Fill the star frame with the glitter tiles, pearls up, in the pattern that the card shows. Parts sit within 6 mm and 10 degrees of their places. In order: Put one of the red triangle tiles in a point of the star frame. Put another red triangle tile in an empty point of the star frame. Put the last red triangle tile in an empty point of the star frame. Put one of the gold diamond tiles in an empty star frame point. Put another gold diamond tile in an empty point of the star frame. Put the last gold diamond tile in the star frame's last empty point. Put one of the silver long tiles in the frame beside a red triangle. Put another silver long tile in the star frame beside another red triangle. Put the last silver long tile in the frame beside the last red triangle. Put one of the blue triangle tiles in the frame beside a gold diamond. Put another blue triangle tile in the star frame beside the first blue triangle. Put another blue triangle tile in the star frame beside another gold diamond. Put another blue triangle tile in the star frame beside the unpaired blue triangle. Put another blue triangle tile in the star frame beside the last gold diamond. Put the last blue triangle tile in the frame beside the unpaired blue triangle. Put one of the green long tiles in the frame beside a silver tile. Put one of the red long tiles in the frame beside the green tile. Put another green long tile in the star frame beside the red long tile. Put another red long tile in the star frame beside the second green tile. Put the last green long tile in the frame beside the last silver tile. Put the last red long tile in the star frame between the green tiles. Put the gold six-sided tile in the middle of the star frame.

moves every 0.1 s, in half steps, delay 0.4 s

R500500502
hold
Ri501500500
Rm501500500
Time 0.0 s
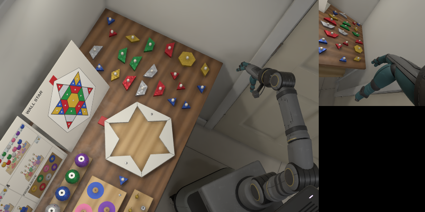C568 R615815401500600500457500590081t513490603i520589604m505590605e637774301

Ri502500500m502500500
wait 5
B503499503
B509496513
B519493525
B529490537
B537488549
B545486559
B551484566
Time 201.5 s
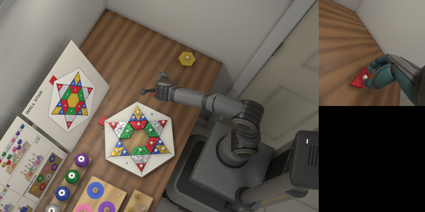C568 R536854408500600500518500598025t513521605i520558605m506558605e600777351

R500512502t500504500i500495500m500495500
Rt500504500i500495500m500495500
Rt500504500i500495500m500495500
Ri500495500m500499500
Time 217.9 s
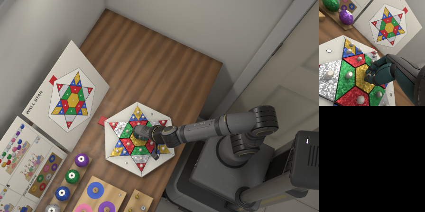C568 R516856352496600500417496556007t513529605i520546606m505550605e611774346

R500460502
R501400508
R508344519
R519354539498500498500
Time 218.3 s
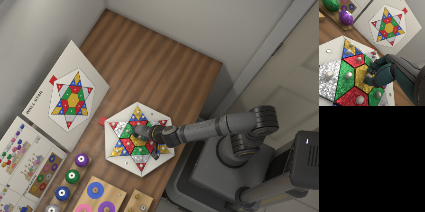C568 R516855352496600501417496556020t513523605i520555606m505557605e611774346

R531408560499500496500
R538456583501500494500
R544476598
R542486596500500496500m501500500
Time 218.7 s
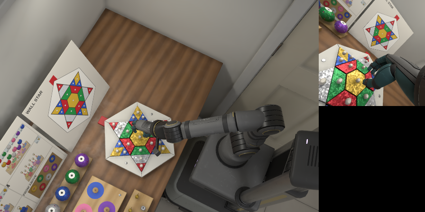C568 R516839354496600501417496556025t513521605i520558606m505558605e617774347

R538492583500500496500
R525496558
R516498536500500498500
hold
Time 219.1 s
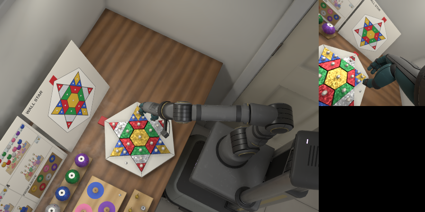C568 R523827367498600500417498556025t513521605i520558606m505558605e625775348

R503500508
hold
hold
hold
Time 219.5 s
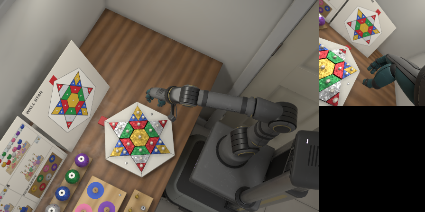C568 R528825379500600500417500556025t513521605i520558606m506558605e628775349

hold
hold
hold
R498500500
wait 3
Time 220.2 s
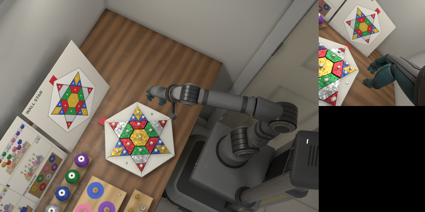C568 R529825380500600500417500556025t513521605i520558606m506558605e628775349

hold
hold
hold
hold
hold
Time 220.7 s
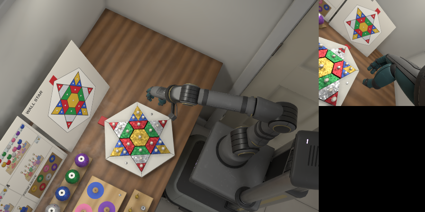C568 R529825379500600500417500556025t513521605i520558606m506558605e628775349

hold
hold
hold
hold
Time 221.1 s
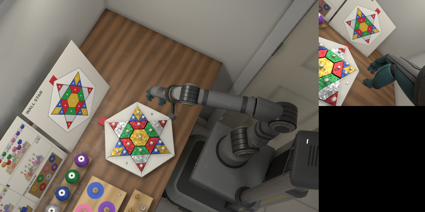C568 R529825379500600500417500556025t513521605i520558606m506558605e628775349

hold
hold
hold
hold
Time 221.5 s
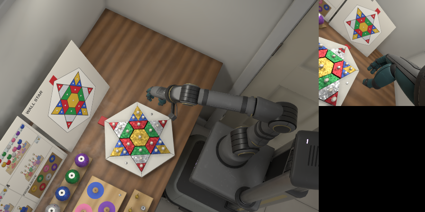C568 R529825379500600500417500556025t513521605i520558606m506558605e628775349

done
